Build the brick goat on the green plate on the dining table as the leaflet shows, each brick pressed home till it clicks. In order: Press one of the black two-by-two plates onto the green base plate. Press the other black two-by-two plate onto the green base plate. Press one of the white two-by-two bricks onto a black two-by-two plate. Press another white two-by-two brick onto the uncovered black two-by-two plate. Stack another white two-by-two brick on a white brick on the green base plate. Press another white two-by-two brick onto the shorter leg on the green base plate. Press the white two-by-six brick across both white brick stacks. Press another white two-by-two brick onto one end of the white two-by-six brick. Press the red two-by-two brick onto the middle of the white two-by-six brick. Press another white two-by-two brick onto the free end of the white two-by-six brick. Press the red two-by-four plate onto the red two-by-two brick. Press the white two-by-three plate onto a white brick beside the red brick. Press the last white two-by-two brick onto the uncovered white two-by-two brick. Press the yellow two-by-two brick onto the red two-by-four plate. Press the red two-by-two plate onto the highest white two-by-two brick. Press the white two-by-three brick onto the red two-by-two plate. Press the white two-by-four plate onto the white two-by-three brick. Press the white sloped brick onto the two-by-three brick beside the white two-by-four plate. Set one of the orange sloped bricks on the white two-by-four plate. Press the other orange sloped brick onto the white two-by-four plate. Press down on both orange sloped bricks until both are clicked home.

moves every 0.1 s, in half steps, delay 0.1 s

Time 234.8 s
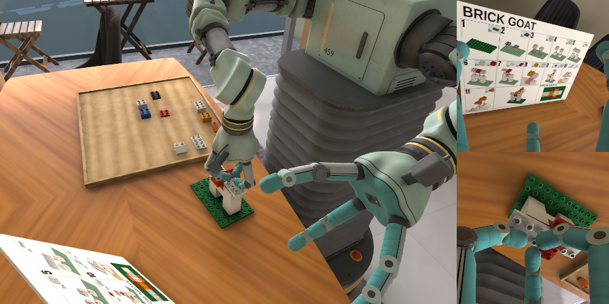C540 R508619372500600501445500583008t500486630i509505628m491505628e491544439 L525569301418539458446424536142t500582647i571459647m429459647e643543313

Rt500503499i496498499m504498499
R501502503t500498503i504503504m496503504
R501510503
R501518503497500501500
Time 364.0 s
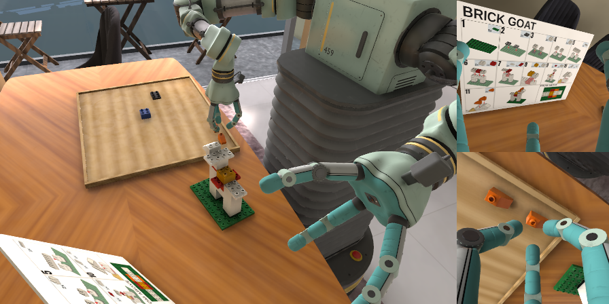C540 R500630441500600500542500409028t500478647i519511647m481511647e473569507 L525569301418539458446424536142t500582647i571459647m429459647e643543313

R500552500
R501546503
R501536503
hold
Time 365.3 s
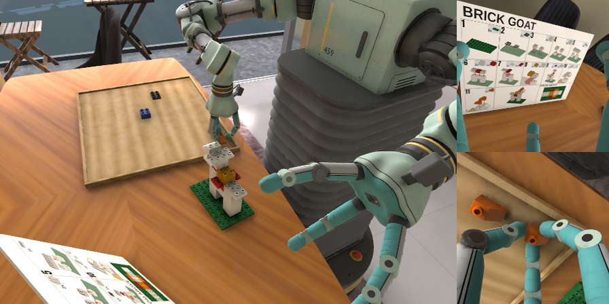C540 R500639441500600500542500409018t500483647i516509647m485508647e475576507 L525569301418539458446424536142t500582647i571459647m429459647e643543313

Rt500505500i499500500m501499499
Rt500503498i495498497m505497497
Rt500507495i488494493m512494493
Rt500511493i482490489m518490489
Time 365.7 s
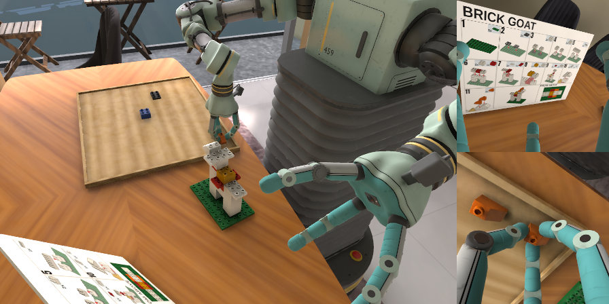C540 R500639441500600500542500409015t500486647i514508647m486508647e475576507 L525569301418539458446424536142t500582647i571459647m429459647e643543313

Rt500512494
Rt500511495
hold
hold
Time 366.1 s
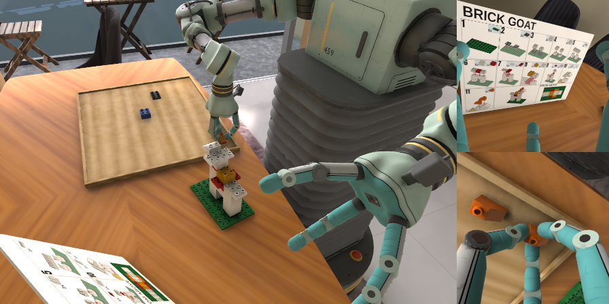C540 R500639441500600500542500409013t500487646i514507646m487506646e475576507 L525569301418539458446424536142t500582647i571459647m429459647e643543313

R501484503
R500466500
R499440491
R498422480500498500500m518492491
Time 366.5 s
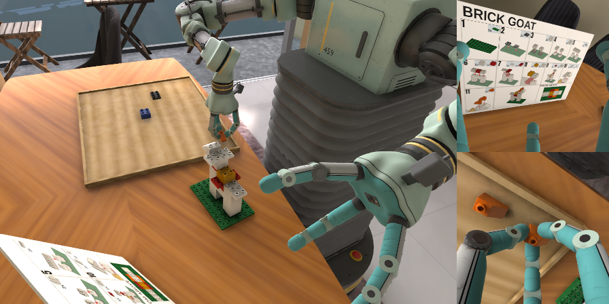C540 R500636441500600500542500409013t500487646i514507646m487506646e474575507 L525569301418539458446424536142t500582647i571459647m429459647e643543313

R496408459500496500500e484432452
R494400439500494500500e483422432
R492396423500492500500
R491396414498492499500
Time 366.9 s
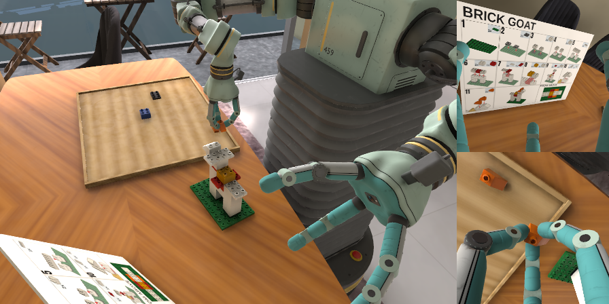C540 R499622434500600500544500410012t500487646i514507646m488507647e472566501 L525569301418539458446424536142t500582647i571459647m429459647e643543313

R490396411498490499500
R491398409496490498500
R489410404496490498500
R490424396496490498500
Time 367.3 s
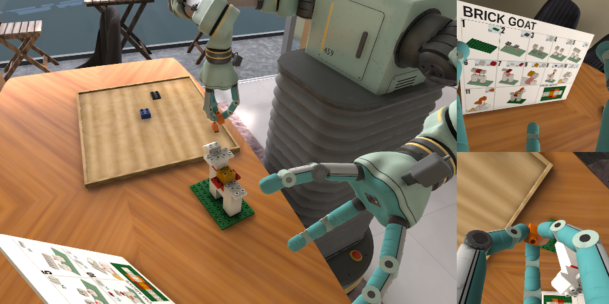C540 R497605419501600499548499412012t500487646i514507646m488507647e471554487 L525569301418539458446424536142t500582647i571459647m429459647e643543313

R489450384498490499500
R488472375497490501500
R486490376497492501500m518493490
R486502385497492501500
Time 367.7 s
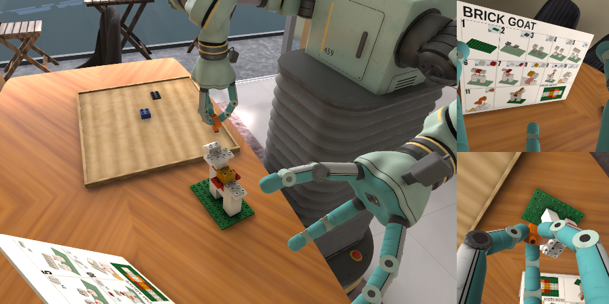C540 R495597403502600498552498415012t500487646i514507646m488507647e474546471 L525569301418539458446424536142t500582647i571459647m429459647e643543313

R488512406
R492522427
R496528455i482492491
R499530478
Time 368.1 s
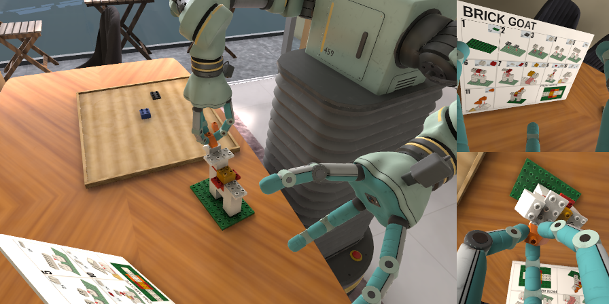C540 R493598385502600498555497417012t500487646i514507646m488507647e480545457 L525569301418539458446424536142t500582647i571459647m429459647e643543313

hold
R500512500
hold
hold
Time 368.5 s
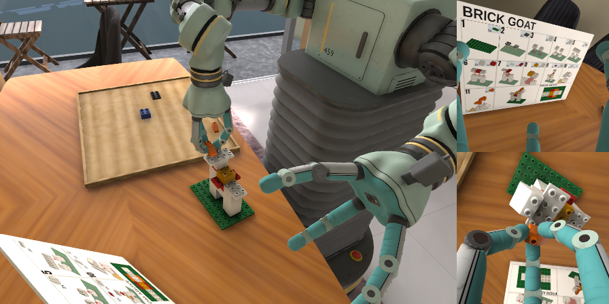C540 R493601383502600498555497417012t500487646i514507647m488507647e481547454 L525569301418539458446424536142t500582647i571459647m429459647e643543313

Rt500510495i481492489
hold
R501504503498502499500
R502506501496504498500
R502510501494504498500
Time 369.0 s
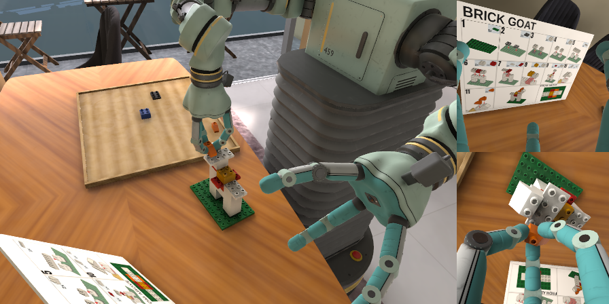C540 R493602383502600497555497417012t500487646i514507646m488507647e481548454 L525569301418539458446424536142t500582647i571459647m429459647e643543313

R501514503496504498500
R501518503
R501520503
R503518503
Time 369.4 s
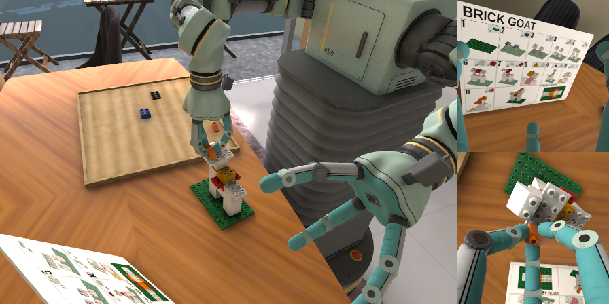C540 R493604382502600495553495415012t500487646i514507646m488507647e480550455 L525569301418539458446424536142t500582647i571459647m429459647e643543313

R503514503
R500510504
R498506506
Ri481493490m519493489
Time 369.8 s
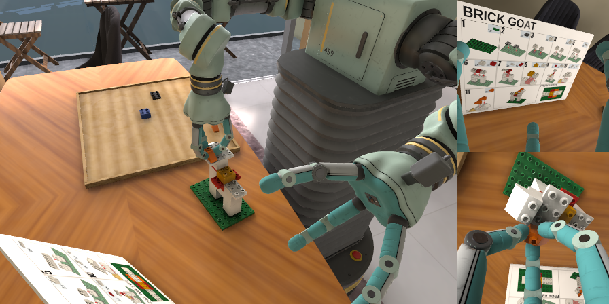C540 R493605382502600495553495415012t500487646i514507646m488507647e480551455 L525569301418539458446424536142t500582647i571459647m429459647e643543313

R502504505
R503506503
R503506503
R501510503
